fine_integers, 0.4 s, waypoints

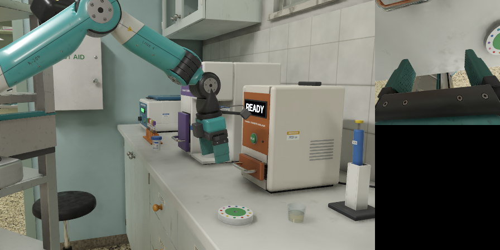R 603 342 117, 12 12 -98, 71 -71 0, 88. Camera 936 -474 318, -45 88 -14, 89 46 0
60331,34193,11664,-28296,-11696,-2436,8785

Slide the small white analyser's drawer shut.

done
